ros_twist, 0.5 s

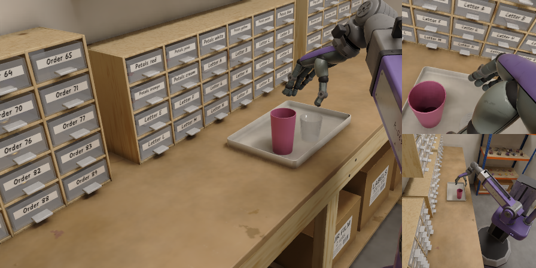R 121 -549 130, 35 24 -90, 52 -85 -3, 84, tips 15 -2 122, 21 96 121, 4 97 123, -12 97 120, -28 96 101. Camera 392 360 510, -2 -89 -45, -100 6 -7

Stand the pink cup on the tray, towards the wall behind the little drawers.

twist: {linear: {x: 0.038, y: 0.022, z: 0.030}, angular: {x: 0.00, y: -0.07, z: 0.09}}
gripper: {position: 0.084}
thumb: {thumb_x: 0.000, thumb_y: 0.000, thumb_z: 0.000}
index: {index_x: 0.000, index_y: 0.000, index_z: 0.000}
middle: {middle_x: 0.000, middle_y: 0.000, middle_z: 0.000}
ring: {ring_x: 0.000, ring_y: 0.000, ring_z: 0.000}
little: {little_x: 0.000, little_y: 0.000, little_z: 0.000}
